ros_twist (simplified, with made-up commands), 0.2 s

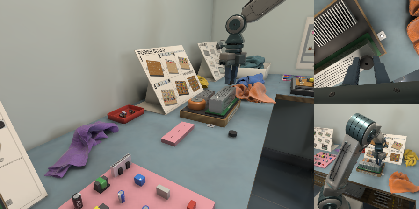R 497 -140 921, 0 0 -100, -44 -90 0, 24. Base. Camera 309 660 1105, 56 -76 -35, -81 -58 -4

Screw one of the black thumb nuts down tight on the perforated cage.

twist: {linear: {x: 0.002, y: 0.000, z: -0.030}, angular: {x: 0.00, y: 0.00, z: 0.00}}
gripper: {position: 0.016}
cmd_vel: {linear: {x: 0.000, y: 0.000}, angular: {z: 0.00}}
